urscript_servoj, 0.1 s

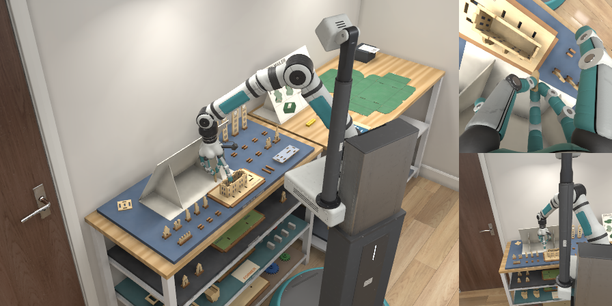R joints -47 28 100 2 56 -38, 406 388 160, -8 -5 -100, 9 99 -6, 3, tips 0 -9 146, 90 -29 145, 6 7 147, -6 7 146, -97 -31 142. Torso joints 697. Base. Camera -1073 1237 1461, 69 -43 -58, -54 -84 -1
servoj([-0.8289, 0.4963, 1.7537, 0.0296, 0.9845, -0.6704])
rq_move(251)
set_thumb([0.000, -0.009, 0.146])
set_index([0.090, -0.029, 0.145])
set_middle([0.006, 0.007, 0.147])
set_ring([-0.006, 0.007, 0.146])
set_little([-0.097, -0.031, 0.142])
set_torso([0.697])
set_base([0.000, 0.000, 0.0000])

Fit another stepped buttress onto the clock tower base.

servoj([-0.7753, 0.5090, 1.7628, 0.0393, 0.9670, -0.8802])
rq_move(255)
set_thumb([0.000, 0.004, 0.137])
set_index([0.089, -0.029, 0.145])
set_middle([-0.004, -0.006, 0.137])
set_ring([0.003, -0.003, 0.138])
set_little([-0.100, -0.032, 0.140])
